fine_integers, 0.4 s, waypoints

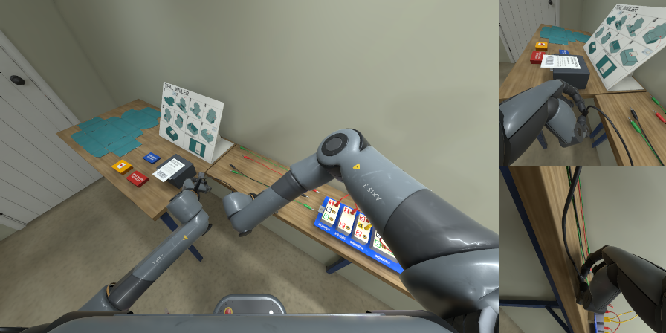R 465 -123 6, -19 -70 -69, 88 -43 21, 0, tips 16 35 107, 25 57 108, 6 44 66, -13 41 58. L 531 179 59, 54 -46 -70, -51 -85 16, 0, tips 17 -36 107, 25 -57 110, 6 -45 63, -14 -44 56. Base. Head 0 48. Camera 128 0 621, 67 0 -74, 0 -100 0
46504,-12341,555,21448,12046,-7362,0,1625,3543,10718,2484,5665,10785,560,4390,6563,-1335,4096,5833,53096,17916,5926,25455,-6188,9788,0,1694,-3562,10743,2478,-5650,10959,560,-4523,6260,-1362,-4352,5623,0,0,0,-15,8362

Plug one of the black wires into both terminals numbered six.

46376,-12332,1079,21479,12137,-7394,35,2171,6051,9121,2284,3418,9198,560,4482,6458,-1334,4190,5739,53219,17850,5887,25470,-6236,9743,0,2094,-4662,10243,2378,-4356,10059,560,-4532,6264,-1364,-4348,5631,2,0,3,-17,8363
